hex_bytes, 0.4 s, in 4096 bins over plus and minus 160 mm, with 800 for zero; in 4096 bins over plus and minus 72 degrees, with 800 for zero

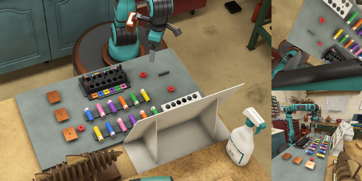R 139 1225 1243, 1 100 0, -28 0 -96, 110. Base. Camera 1411, 4 77 64, 100 -5 0

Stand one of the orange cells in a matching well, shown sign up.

5E2BF28AD803802A7F000800800800
